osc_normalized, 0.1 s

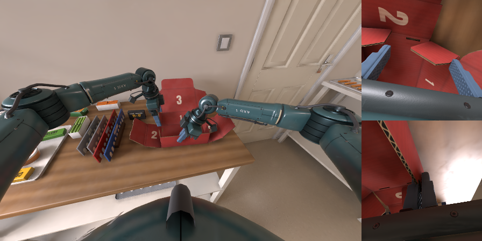R 458 3 53, -5 50 -86, -99 -11 0, 3. L 577 107 83, 4 -14 -99, 100 9 3, 97. Base. Head 0 42. Camera 111 0 475, 74 0 -67, 0 -100 0

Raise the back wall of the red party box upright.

[0.000, 0.000, 0.000, 0.000, 0.000, 0.000, 1.00, -0.055, -0.005, 0.013, 0.000, 0.000, 0.000, -0.73, 0.000, 0.000, 0.000, 0.000, 0.000]
